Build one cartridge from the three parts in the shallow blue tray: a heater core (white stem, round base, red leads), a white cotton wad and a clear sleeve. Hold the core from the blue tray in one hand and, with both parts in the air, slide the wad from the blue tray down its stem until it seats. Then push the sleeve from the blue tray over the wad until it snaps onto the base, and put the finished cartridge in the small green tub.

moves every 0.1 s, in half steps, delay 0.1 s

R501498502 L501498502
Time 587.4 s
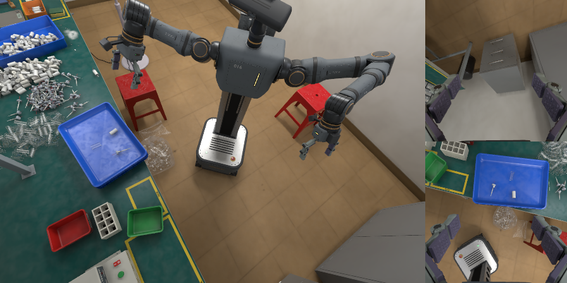C563 R428638388463588469430496571106e429634469 L615669330505590457598504520106e672620410

R501496502e500496500 L501496502
R501486502e499490498 L502486504e500488500
R502474504e498480496 L502474504e502480499
R502458504e501458502 L501458502e502464499
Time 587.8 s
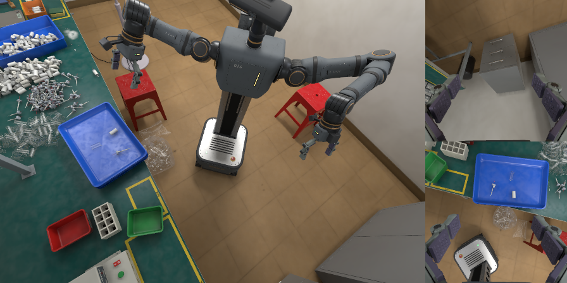C563 R428637388463588469430496571106e429633469 L615667330505590457598504520106e672618410

R502442504e513424518 L503444501e495438504
R501428502e528388535 L501430502e488414512
R501426502e526388532 L502428504e490412511
R501430502e515410517 L502430504e494422505
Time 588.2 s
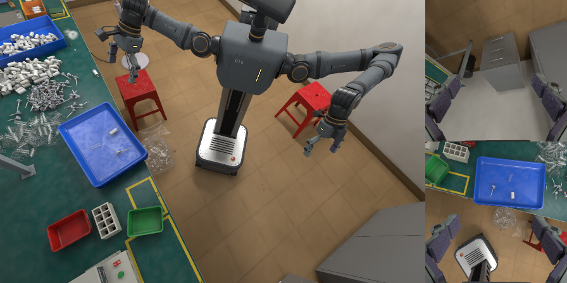C563 R428627388463588469430496571106e432619473 L615658330505590457598504520106e671607412

R501432502e508424507 L502434504e497430504
R500436500e504434503 L500436500e498434501
R500440500e496444497 L500440500e500442500
R502440504e496446497 L501440502e501444497
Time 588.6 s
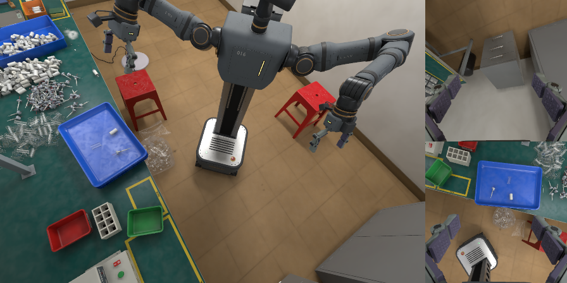C563 R428617387463588469430496571106e433608474 L616648330505590457598504520106e670597412

R502440504e496446497 L502440504e502444499
R502440504e500442500 L502440504e500440500
R502440504e500442500 L502440504e500440500
R501440502e501438502 L501440502e498438501
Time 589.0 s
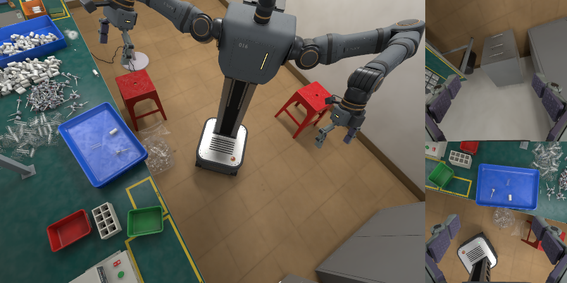C563 R428608388463588469430496571106e432599474 L616639330505590457598504520106e670588412

R501440502e500440500 L501440502e500440500
R501440502e500440500 L501440502e500440500
R502440504e496446497 L501442502e501444497
R502444504e490460489 L501444502e504452494
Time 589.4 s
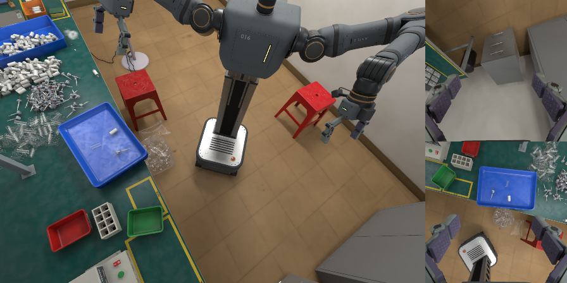C563 R428599388463588469430496571106e432590474 L615630330505590457598504520106e670579412

R502452504e471496463 L501452502e511470486
R501466502e475506466 L502466504e510482489
Re481510474 L501480502e507492492
hold
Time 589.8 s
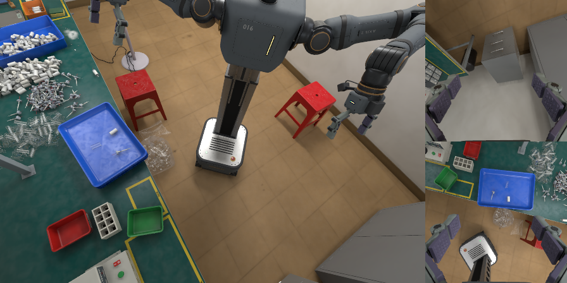C563 R428593387463588469430496571106e429590469 L615624330505590457598504520106e672575410

hold
hold
hold
hold
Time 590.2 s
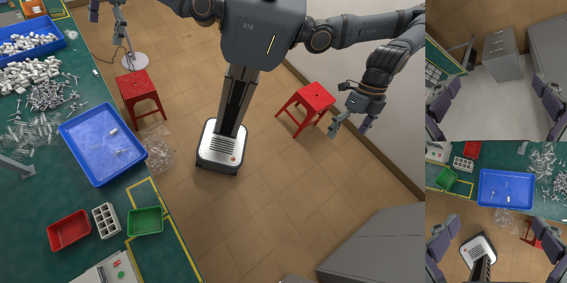C563 R428593388463588469430496571106e429590469 L615624330505590457598504520106e672575410

hold
hold
L502496499498498501500
L506494495497494504500
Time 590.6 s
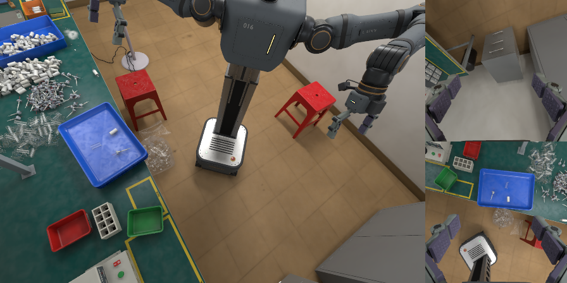C563 R428593387463588469430496571106e429590469 L615624330505590457598504520106e672575410

L511488486495490509500
L516484477495484513500
L522480467493478519500
L529478459492470524500
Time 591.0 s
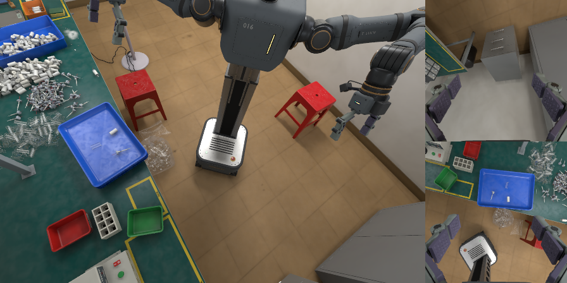C563 R428593388463588469430496571106e429590469 L617622327503589455596510527106e673579409

L535476452490462529500
L540478445491456533500
L545484441494450538500e505586464
Re501496502 L549492439496444542500e499598456
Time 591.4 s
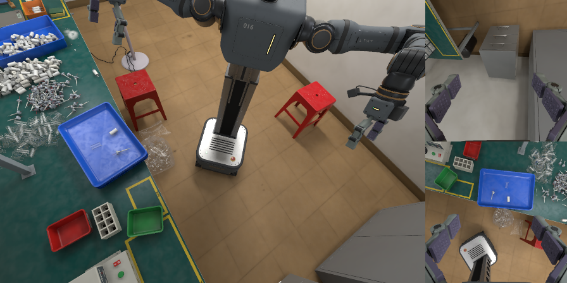C563 R428593387463588469430496571106e429590469 L623619318498587452585527545106e676591405

L546504438500440547500e490628443
Re503494505 L545520436506438550500e478630435
L538536435512438552500
L525554432517442554500
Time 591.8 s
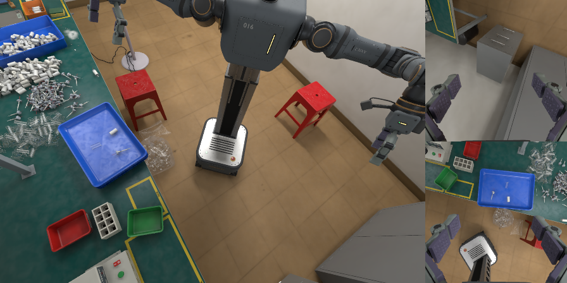C563 R428593387463588469430496571106e429590469 L630620308491587451557545569106e673611395

L507568430521450554500
L484584424524464551500
L456598417524486546500
L424610410521508543500
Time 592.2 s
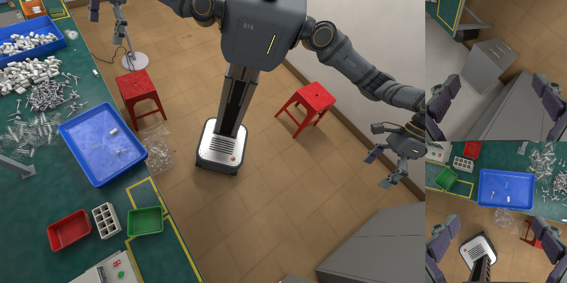C563 R428593388463587469430496571106e429590469 L630632297476588459527547584106e662629383

L392620408514528538500
L360626412506544535500
L329628424499554531500
L302626444496562529500
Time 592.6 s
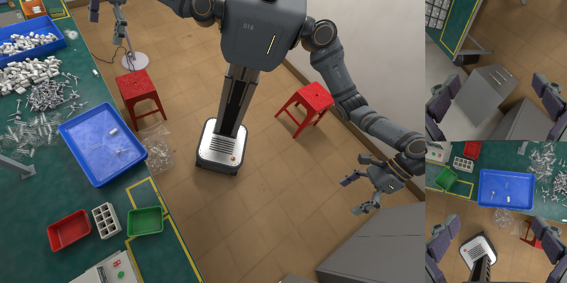C563 R428593387463587469430496571106e429590469 L612651282452583471532547582106e641642370

L279620464493566528500
L264610488492568524500
L255598511491568522500
L254584533489566519500
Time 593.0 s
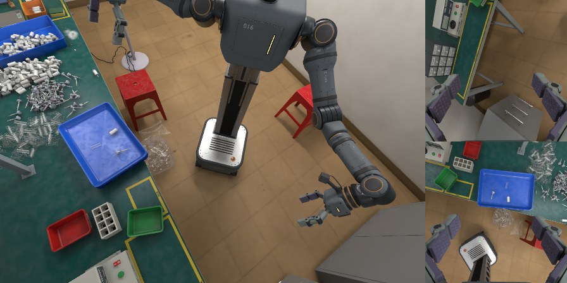C563 R428593387463587469430496571106e429590469 L578669278434574490552555566106e617646363

L263570551489564519500
L279556566488562517500
L299544576487558515500
L325532579488552512500
